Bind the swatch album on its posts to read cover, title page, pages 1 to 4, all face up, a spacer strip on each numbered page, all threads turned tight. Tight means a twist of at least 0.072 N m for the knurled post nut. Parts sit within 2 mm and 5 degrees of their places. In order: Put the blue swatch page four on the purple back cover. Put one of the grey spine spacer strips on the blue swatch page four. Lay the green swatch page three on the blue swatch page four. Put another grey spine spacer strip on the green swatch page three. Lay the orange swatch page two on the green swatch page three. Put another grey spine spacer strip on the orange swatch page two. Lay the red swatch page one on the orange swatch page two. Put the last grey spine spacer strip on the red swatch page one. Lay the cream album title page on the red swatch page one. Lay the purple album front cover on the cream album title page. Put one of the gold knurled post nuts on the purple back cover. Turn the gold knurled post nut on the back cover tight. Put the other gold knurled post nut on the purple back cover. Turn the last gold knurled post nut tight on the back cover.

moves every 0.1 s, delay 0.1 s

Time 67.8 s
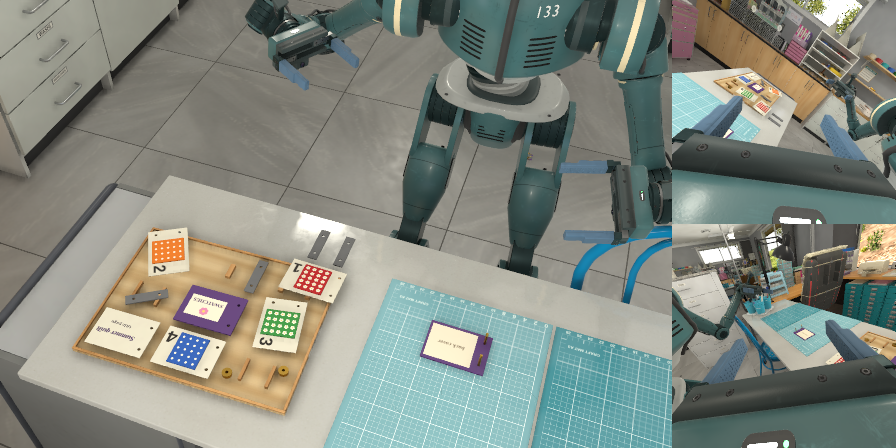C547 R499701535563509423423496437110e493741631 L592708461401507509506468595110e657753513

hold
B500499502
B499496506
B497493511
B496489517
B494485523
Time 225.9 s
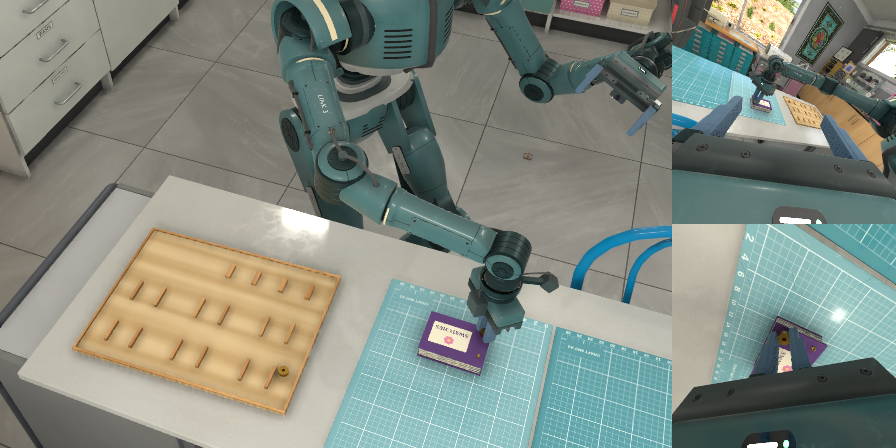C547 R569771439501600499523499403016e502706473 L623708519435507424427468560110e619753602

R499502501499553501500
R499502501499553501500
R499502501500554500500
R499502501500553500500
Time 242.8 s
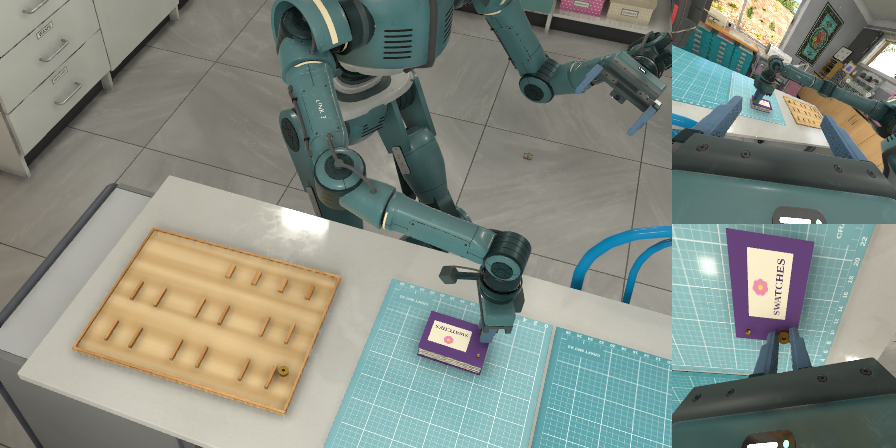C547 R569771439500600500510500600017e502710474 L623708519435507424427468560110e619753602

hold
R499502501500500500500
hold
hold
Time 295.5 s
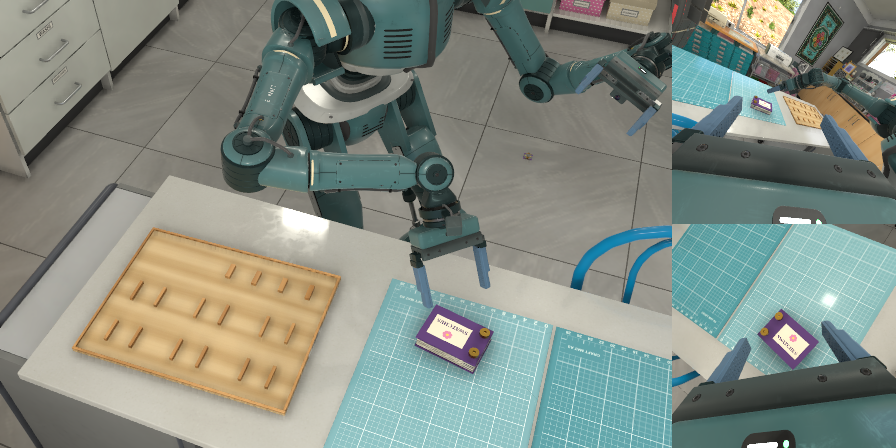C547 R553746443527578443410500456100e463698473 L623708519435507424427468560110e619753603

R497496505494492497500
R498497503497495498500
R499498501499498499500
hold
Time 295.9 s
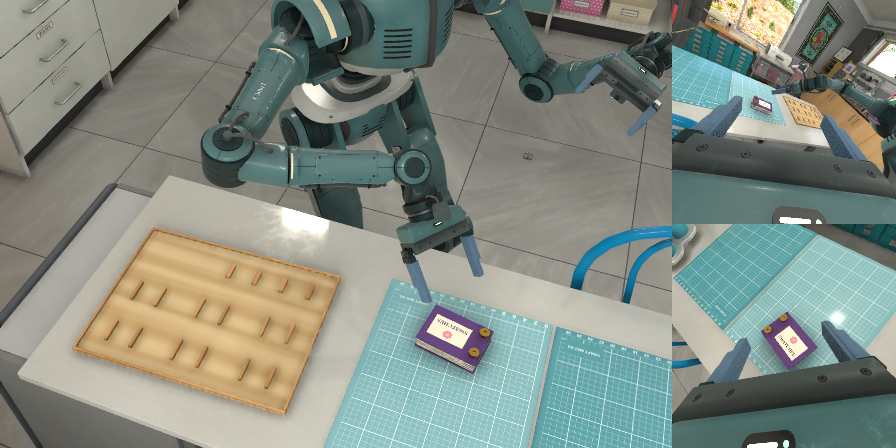C547 R552744445538571441417499445100e456698475 L623708519435507424427468560110e619753603

hold
hold
hold
hold
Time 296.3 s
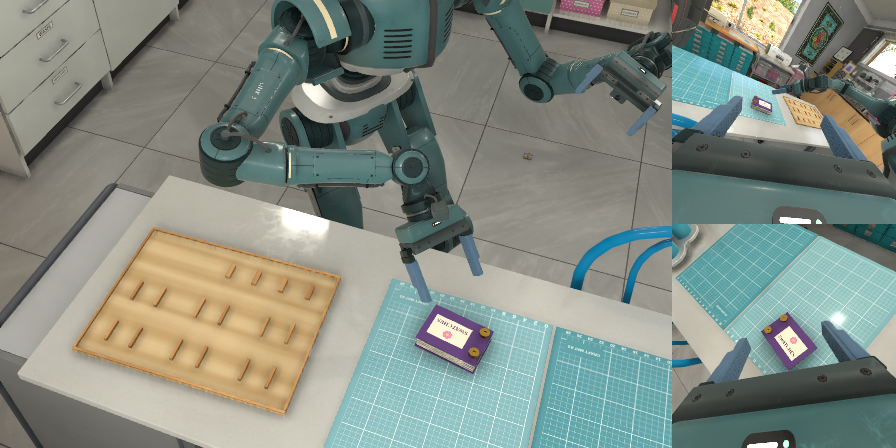C547 R552744445539571441417499445100e455698475 L623708519435507424427468560110e619753603

hold
hold
hold
hold
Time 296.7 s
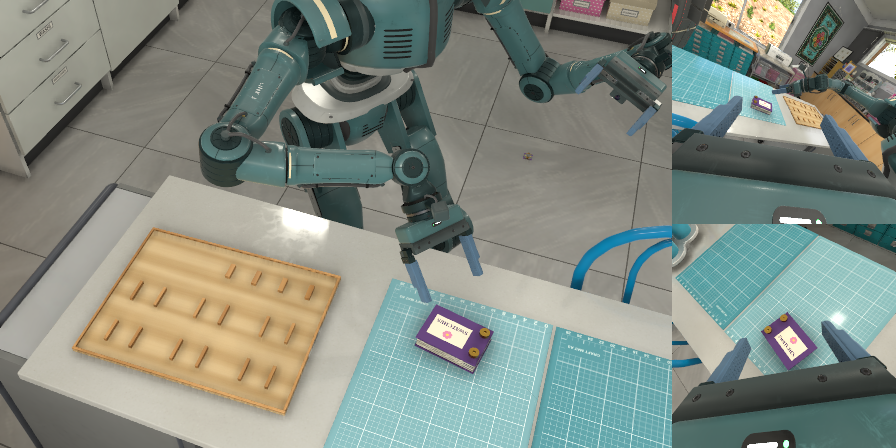C547 R552744445539571441417499445100e455698475 L623708519435507424427468560110e619753603

done
